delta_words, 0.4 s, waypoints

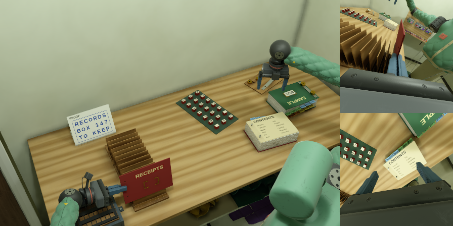R 467 1130 1330, 0 100 0, 100 0 -9, 102. L -193 1249 854, 90 18 39, 42 -21 -88, 2. Base. Camera 1388, 0 70 72, 100 1 0

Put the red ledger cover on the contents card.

R right 0 L right 1 up 144 away 31 tipnear 1 tipright 1 close 2 B500500500
